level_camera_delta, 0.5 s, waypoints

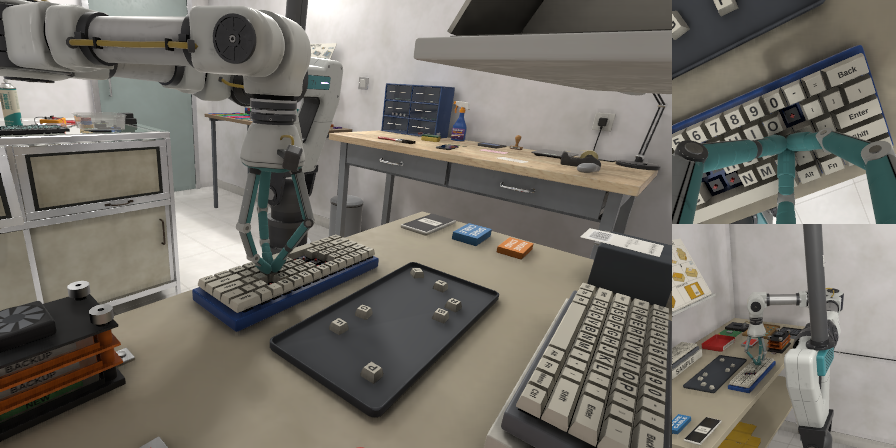R -78 253 534, 0 100 -1, -100 1 10, 0, tips 0 -3 199, 7 5 199, -4 5 199. Base. Camera 300, 2 33 95, 100 -7 0

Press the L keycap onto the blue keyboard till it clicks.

R499497499502500500500t500503500i497497500m504495500 B500500500
